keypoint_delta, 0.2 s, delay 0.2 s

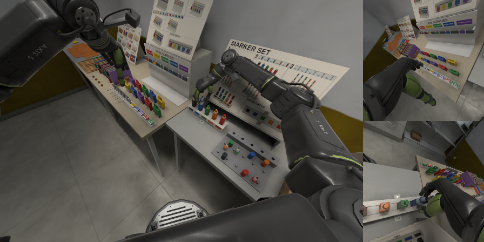R 111 414 509, 0 100 0, -99 0 -16, 26, tips 15 27 125, 24 67 125, 6 67 125, -10 40 66, -21 39 60. L -211 223 420, 0 100 0, 21 0 -98, 96, tips 15 12 123, 21 -106 124, 4 -106 125, -13 -107 122, -28 -104 102. Base. Camera 524, 0 76 66, 100 0 0

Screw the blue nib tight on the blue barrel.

R498499500474500502529500497t500510500i500491500m500491500r500500500l500500500 L499501500 B500500500
